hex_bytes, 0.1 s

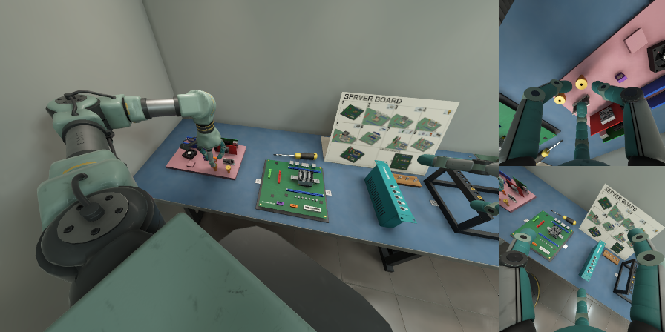R 368 201 182, -6 60 80, 99 11 -1, 142, tips 0 -82 147, 71 41 147, -71 41 147. L -148 490 473, 0 100 -1, -92 0 39, 36, tips 0 26 146, 22 -13 147, -22 -13 147. Base. Head 38 48. Camera 573, 0 75 66, 100 0 0

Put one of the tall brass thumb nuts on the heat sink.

80080080080080080000080080080080080080080080080080D808855800800800BF6800800800800800800800800800800800800800800
